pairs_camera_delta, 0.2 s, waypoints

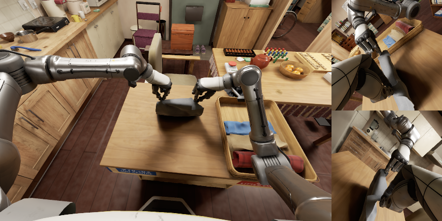R 143 -53 644, -32 48 81, -93 -31 -18, 0, tips 16 38 136, 19 49 133, 7 48 68, -12 46 60. L -16 -61 649, 0 56 83, -100 1 0, 0, tips 17 -41 134, 18 -54 135, 7 -49 68, -11 -47 60. Base. Camera 637, 0 -63 -78

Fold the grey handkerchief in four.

R: position x=-1 y=+30 z=-1 rotation rx=-0.1 ry=-0.1 rz=-0.1 thumb thumb_x=+6 thumb_y=+43 thumb_z=-21 index index_x=+7 index_y=-33 index_z=-22 middle middle_x=+0 middle_y=+0 middle_z=+0 ring ring_x=+0 ring_y=+0 ring_z=+0 | L: position x=-2 y=+30 z=+0 rotation rx=+0.1 ry=+0.1 rz=+0.1 grip=+1 thumb thumb_x=+5 thumb_y=-38 thumb_z=-20 index index_x=+8 index_y=+36 index_z=-22 middle middle_x=+0 middle_y=+0 middle_z=+0 ring ring_x=+0 ring_y=+0 ring_z=+0 | base forward=+0 left=+0 turn_left=+0.0
